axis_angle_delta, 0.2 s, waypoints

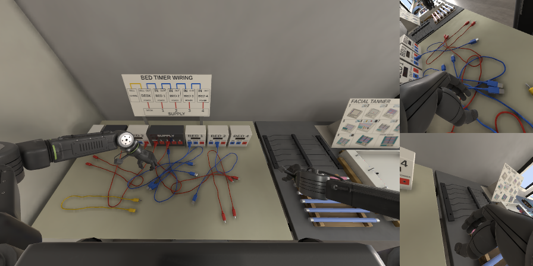R 358 -379 133, 10 10 -99, 71 -71 0, 27, tips 13 19 104, 17 59 105, 3 59 105, -11 59 102, -23 62 91. L 415 263 87, -15 26 -95, -3 96 27, 27, tips 13 -20 104, 18 -59 105, 3 -59 105, -11 -59 102, -23 -61 92. Base. Head 0 50. Camera 129 0 705, 64 0 -77, 0 -100 0

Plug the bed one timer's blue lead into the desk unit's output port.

right position: 0.0 0.0 0.0; gripper: 2.8; thumb: 0.0 0.0 0.0; index: 0.0 0.1 0.0; middle: 0.0 0.0 0.0; ring: 0.0 0.0 0.0; little: 0.0 -0.1 0.0
left position: -2.4 -2.8 -0.3; rotation: -0.32 0.06 -0.95 26.9; gripper: 2.7; thumb: 0.0 0.1 0.0; index: 0.0 -0.1 0.0; ring: 0.0 -0.1 0.0; little: 0.0 0.0 0.0
base: -0.1 0.0 0.0
head: -0.1 0.0
